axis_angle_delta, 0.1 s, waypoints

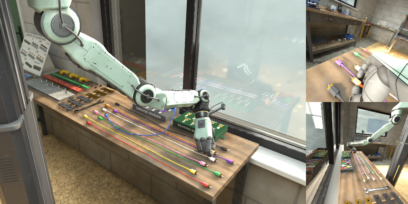R 654 37 0, 24 -26 -94, -54 -83 9, 12, tips 22 34 128, 23 78 131, 8 52 89, -14 49 80. Base. Camera 182 -883 742, 19 88 -44, 98 -21 0

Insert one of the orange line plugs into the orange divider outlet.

position: 0.0 0.0 0.0; rotation: 0.12 0.41 0.90 0.9; gripper: 0.7; thumb: 0.1 0.4 0.0; index: 0.1 -0.5 0.0; middle: 0.0 0.0 0.0; ring: 0.0 0.0 -0.1
base: 0.0 0.0 0.0
